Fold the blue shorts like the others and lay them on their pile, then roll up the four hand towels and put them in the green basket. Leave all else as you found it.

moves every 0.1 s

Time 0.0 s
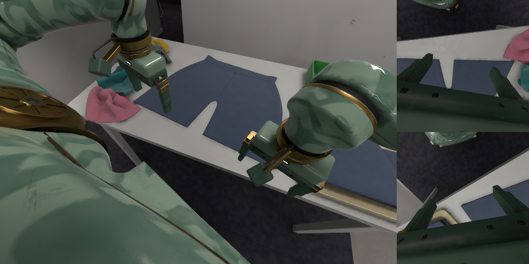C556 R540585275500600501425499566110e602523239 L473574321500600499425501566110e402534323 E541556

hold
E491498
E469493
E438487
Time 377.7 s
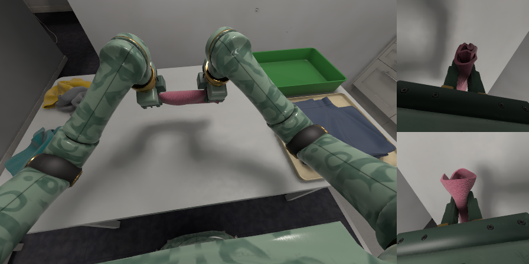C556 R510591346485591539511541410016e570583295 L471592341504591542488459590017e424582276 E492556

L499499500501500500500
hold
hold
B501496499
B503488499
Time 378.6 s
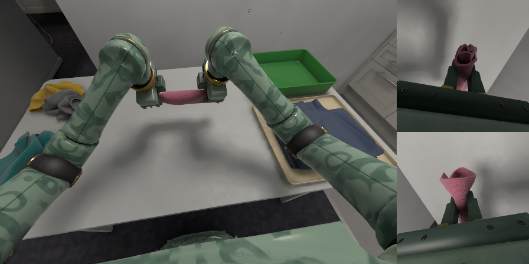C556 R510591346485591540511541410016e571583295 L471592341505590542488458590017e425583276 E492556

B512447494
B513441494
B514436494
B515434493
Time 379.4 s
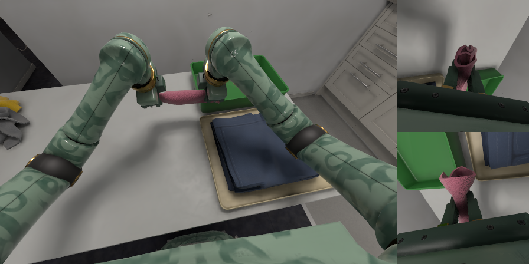C556 R510591346485591540511541410016e570583295 L471592341505590542488458590017e424583276 E492556

B514439494
B513444494
B511450494
B509457495
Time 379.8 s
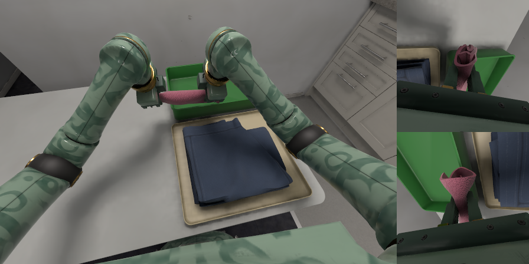C556 R510591346485591540511541410016e570583294 L471592341504591542488458590017e424583276 E492556

B508464497
B506473497
B504482498
B502492499
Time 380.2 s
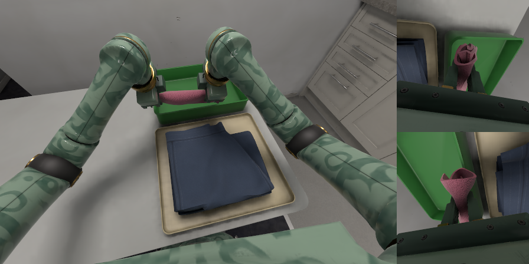C556 R510591346485591540511541410016e570583294 L471592341504590542488458590017e424583276 E492556

hold
hold
hold
hold
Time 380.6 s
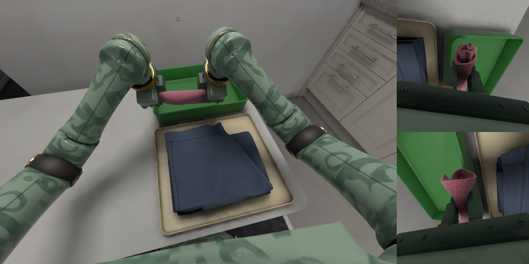C556 R510591346485591540511541410016e570583295 L471592341505590542488458590017e424583276 E492556

R500499499500500500500 E501495
E503477
E507454
E508442
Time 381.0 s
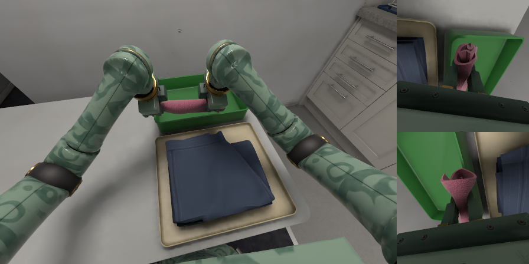C551 R511593345485591539511541409016e571585293 L473594340505590542489458590017e425584276 E493552

E507452
hold
hold
hold
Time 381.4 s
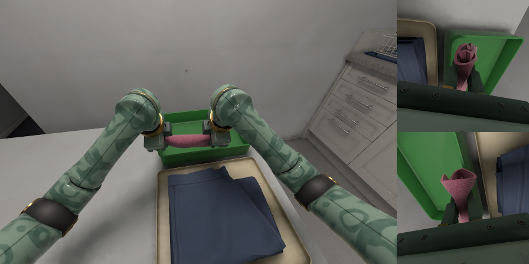C542 R514597342486591540508541409016e572589289 L475598339506590542491458590017e426588276 E494542

hold
hold
hold
R502500507502500500500 L501499506501500500500
R503500516503499500500 L502499514502499500500
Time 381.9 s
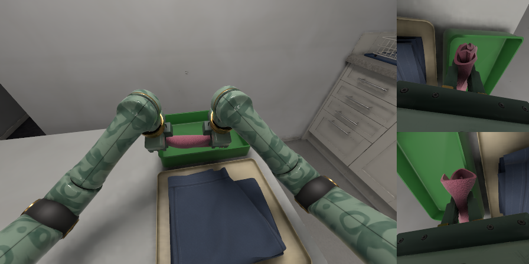C542 R515597345486590541509542410016e572589289 L476598341506590543491458590017e427588276 E494542

R504500525504499501500 L503500522504499501500
R504500531505499501500 L504500527506498501500
R504501533506498501500 L504500529506498501500
R504501533507498501500 L503501529506498501500
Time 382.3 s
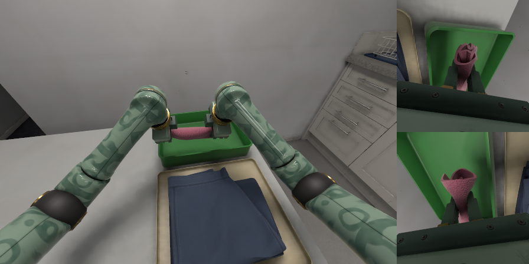C542 R516598357484588545511547412016e571588290 L478599352504588548489453587017e431585279 E494542

R504502531507498502500 L503502528507498500500
R504502530507498502500 L503502527507498500500
R503502529507498501500 L503503527507498501500
R502504528507498501500 L502503526507498501500
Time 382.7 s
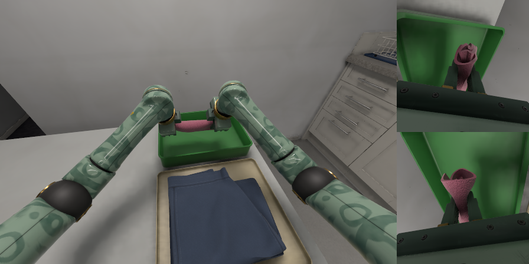C542 R517599370482584552512554417016e571585292 L479601364502584555487446583017e434582282 E494542

R501506527507499501500 L501505525506499501500
R500507526507499501500 L500507525506500501500
R499512525506499501500 L499513524506500500500
R497517524506500501500 L497517524506500500500
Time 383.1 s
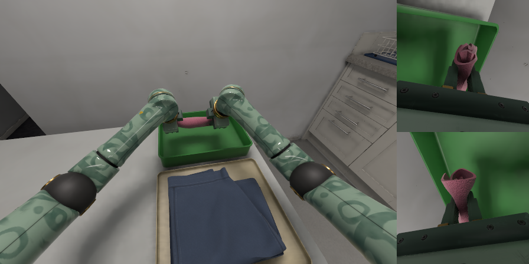C542 R517604381480579558512560421016e570583294 L479605375501580561487440579017e437579284 E494542

R495520523506500501500 L495520523506500501500
R495522522506500501500 L494521522506500501500
R495522521506500501500 L494522521506500501500
R496522520505500501500 L495522521505500501500
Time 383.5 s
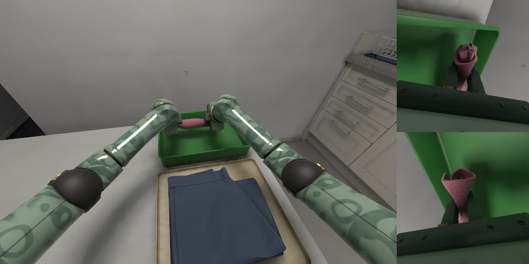C542 R515614391479575563512566425016e565582294 L477615385500575566488435575017e440577285 E494542

R497522520504500500500 L496522520504500500500
R497521519503500500500 L497522519503500500500
R498517514 L497518515
R499512509502500500500 L498512509
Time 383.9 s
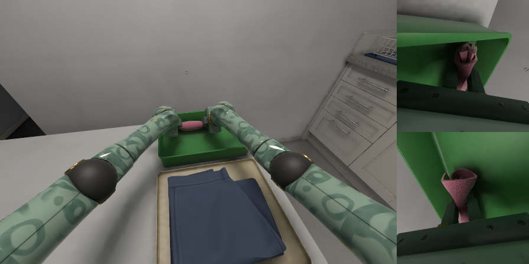C542 R514622398479573564511567427016e557577297 L476624392500574568488433573017e449572287 E494542

R499506504 L499505504
L499500501
R500499500
R501499500501500500500 L499499500501500500500
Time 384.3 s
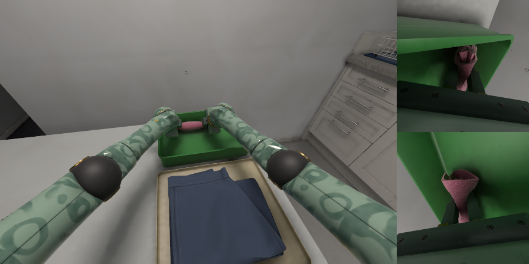C542 R513623399479573565512568428016e555576297 L475624393499573568488433573017e452570288 E494542

L500499500
hold
hold
R500498500500500500510 L499498500501500500510
R500497500500500500525 L499497500501500500525
